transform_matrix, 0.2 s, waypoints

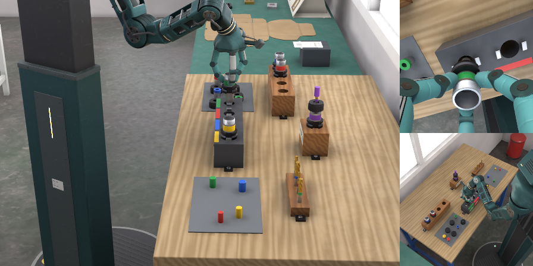R 155 -426 150, 0 0 -100, -94 35 0, 24, tips 0 -20 151, 18 10 152, -18 10 152. Base. Camera -1470 -1361 849, 76 49 -42, 54 -84 -1
matrix: -0.346 -0.938 -0.002 0.155 -0.938 0.346 0.003 -0.426 -0.002 0.003 -1.000 0.150; gripper: 0.024; thumb: 0.000 -0.020 0.151; index: 0.018 0.010 0.152; middle: -0.018 0.010 0.152
base: 0.000 0.000 0.000

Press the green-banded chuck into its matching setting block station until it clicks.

matrix: -0.345 -0.939 -0.001 0.155 -0.939 0.345 -0.001 -0.425 0.001 0.001 -1.000 0.127; gripper: 0.025; thumb: 0.000 0.011 0.131; index: -0.022 -0.013 0.118; middle: 0.022 -0.013 0.119
